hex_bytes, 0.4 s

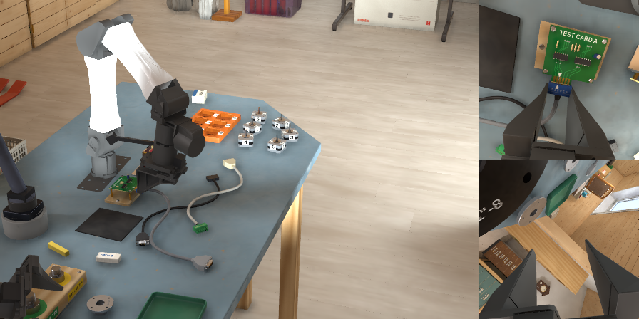R -314 832 1049, 87 32 36, -12 -58 81, 75. L -234 904 1620, -17 99 4, 30 2 95, 31. Camera 943, 0 46 89, 100 0 0

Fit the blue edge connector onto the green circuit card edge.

80080080080080080000081B80280480C7EF7D8B75
